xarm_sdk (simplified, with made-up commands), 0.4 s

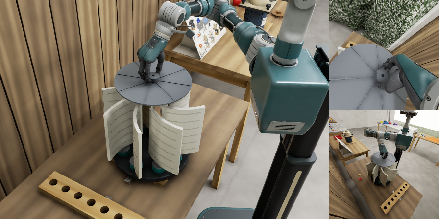R 445 -137 1111, 0 0 -100, 68 74 0, 33, tips 15 20 124, 24 68 125, 6 67 125, -10 42 56, -22 42 51. Base. Camera 416 863 1801, -2 -76 -64, -100 -1 4
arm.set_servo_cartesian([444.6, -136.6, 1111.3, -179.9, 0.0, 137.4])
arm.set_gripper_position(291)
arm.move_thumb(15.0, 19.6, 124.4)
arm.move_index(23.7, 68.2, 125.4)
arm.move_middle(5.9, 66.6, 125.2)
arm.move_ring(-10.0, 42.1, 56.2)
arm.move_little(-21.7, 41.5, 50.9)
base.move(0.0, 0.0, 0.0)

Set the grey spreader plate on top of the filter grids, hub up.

arm.set_servo_cartesian([445.4, -136.7, 1102.2, -179.9, -0.1, 136.9])
arm.set_gripper_position(159)
arm.move_thumb(18.9, 56.4, 112.2)
arm.move_index(21.1, 49.2, 119.4)
arm.move_middle(5.5, 49.2, 117.9)
arm.move_ring(-10.1, 42.3, 56.0)
arm.move_little(-21.0, 40.7, 51.4)
base.move(0.0, 0.1, 0.0)
